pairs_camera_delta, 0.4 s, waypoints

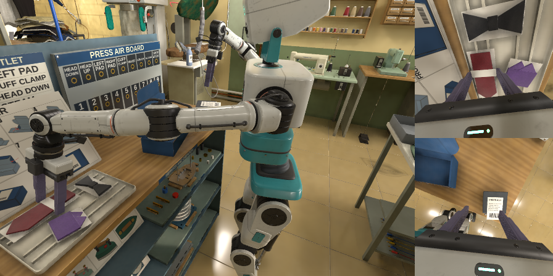R 7 -298 1150, -16 85 51, 18 -48 86, 90. L -466 194 645, -23 91 34, 89 34 -31, 73. Base. Camera 525, 3 -87 -49

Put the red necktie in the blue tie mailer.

R: position x=+0 y=+0 z=+0 | L: position x=+0 y=+0 z=+0 rotation rx=+0.0 ry=+0.0 rz=+0.0 grip=-6 | base forward=+0 left=+0 turn_left=+0.0
